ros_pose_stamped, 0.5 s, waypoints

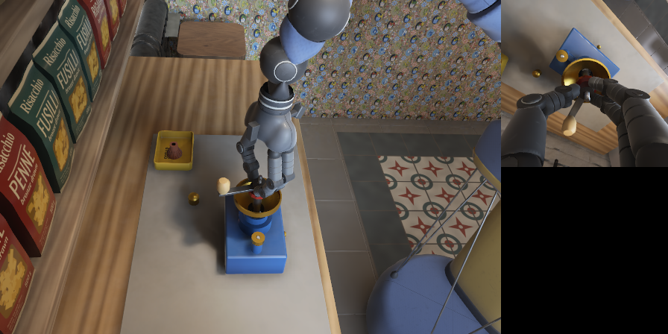R 791 -161 221, 9 5 -99, -30 95 2, 12, tips 0 -18 176, 15 15 177, -15 18 178. Camera 1049 344 843, -29 -63 -72, -93 36 7
pose: {position: {x: 0.7912, y: -0.1609, z: 0.2208}, orientation: {x: -0.149, y: 0.987, z: 0.019, w: 0.047}}
gripper: {position: 0.0121}
thumb: {thumb_x: 0.0000, thumb_y: -0.0178, thumb_z: 0.1755}
index: {index_x: 0.0152, index_y: 0.0155, index_z: 0.1768}
middle: {middle_x: -0.0152, middle_y: 0.0181, middle_z: 0.1778}

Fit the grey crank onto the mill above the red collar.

pose: {position: {x: 0.7917, y: -0.1618, z: 0.2393}, orientation: {x: -0.154, y: 0.987, z: 0.019, w: 0.048}}
gripper: {position: 0.0210}
thumb: {thumb_x: 0.0000, thumb_y: -0.0231, thumb_z: 0.1759}
index: {index_x: 0.0152, index_y: 0.0203, index_z: 0.1770}
middle: {middle_x: -0.0152, middle_y: 0.0229, middle_z: 0.1783}
